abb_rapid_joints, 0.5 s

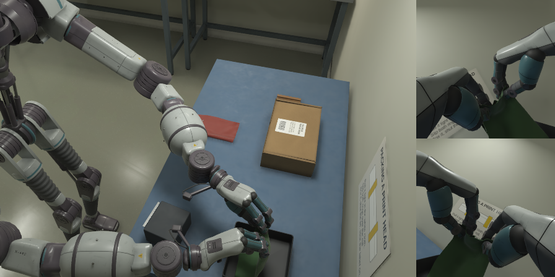R joints 57 42 -48 71 -25 6 82, 947 -281 1013, 71 31 -64, 58 26 77, 0, tips 25 67 145, 31 82 158, 5 70 156. L joints 68 7 -67 65 -33 -28 86, 942 -206 1016, 70 -30 -64, -59 25 -76, 0, tips 23 -57 149, 31 -74 156, 6 -70 155. Torso joints 545. Base. Camera 950 -733 1939, -20 65 -74, 96 29 0
T_ROB_R: MoveAbsJ [57.3,41.7,-48.4,71.4,-25.3,5.6,82.2], vmax, fine, tool0;
T_ROB_R: g_MoveTo 0.0;
T_ROB_R: Set_thumb [24.7,66.5,144.8];
T_ROB_R: Set_index [30.7,81.5,157.9];
T_ROB_R: Set_middle [5.4,70.4,155.6];
T_ROB_L: MoveAbsJ [67.8,6.8,-67.5,64.6,-32.8,-28.1,86.1], vmax, fine, tool0;
T_ROB_L: g_MoveTo 0.0;
T_ROB_L: Set_thumb [22.8,-57.0,149.4];
T_ROB_L: Set_index [30.5,-74.2,156.3];
T_ROB_L: Set_middle [5.8,-70.1,155.2];
Set_torso [545.0];
Set_base [0.0,0.0,0.0];

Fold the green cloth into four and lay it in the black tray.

T_ROB_R: MoveAbsJ [59.1,38.5,-49.6,64.7,-25.7,7.8,81.3], vmax, fine, tool0;
T_ROB_R: Set_thumb [27.4,82.6,135.0];
T_ROB_R: Set_index [30.3,67.8,154.5];
T_ROB_R: Set_middle [5.6,68.2,154.7];
T_ROB_L: MoveAbsJ [68.6,4.1,-67.4,57.0,-35.1,-24.1,88.9], vmax, fine, tool0;
T_ROB_L: Set_thumb [24.9,-66.5,145.3];
T_ROB_L: Set_index [29.4,-67.9,154.4];
T_ROB_L: Set_middle [6.2,-68.0,154.4];
Set_base [0.0,0.1,0.0];
